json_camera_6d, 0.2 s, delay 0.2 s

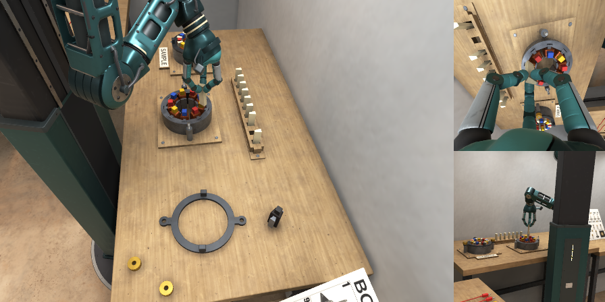R -66 -176 782, -5 62 78, -86 -42 28, 6, tips 0 -11 151, 10 6 151, -10 6 151. Base. Camera 665, 5 -62 -78
{"arm": {"position": [-0.066, -0.176, 0.782], "rotation": [-0.504, 0.660, -0.557, -0.862, -0.423, 0.279], "gripper": 0.006, "thumb": [0.000, -0.011, 0.151], "index": [0.010, 0.006, 0.151], "middle": [-0.010, 0.006, 0.151]}, "base": [0.000, 0.000, 0.000]}

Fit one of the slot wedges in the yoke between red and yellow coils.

{"arm": {"position": [-0.067, -0.160, 0.801], "rotation": [-0.490, 0.664, -0.565, -0.866, -0.447, 0.226], "gripper": 0.002, "thumb": [0.000, 0.004, 0.142], "index": [-0.012, -0.007, 0.136], "middle": [0.011, -0.006, 0.136]}, "base": [0.000, 0.000, 0.000]}
